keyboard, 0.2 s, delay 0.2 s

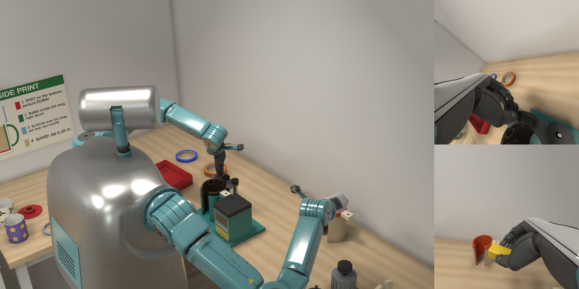R 276 930 1292, -12 76 64, 91 -17 37, 19, tips 16 29 124, 21 62 125, 4 62 125. L -42 1010 1682, 0 100 0, 8 0 -100, 20, tips 14 -28 124, 24 -62 126, 7 -63 125. Base. Camera 1172, -2 47 88, 100 5 0

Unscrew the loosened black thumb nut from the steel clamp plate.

R> x15 L> r1 q16 x15
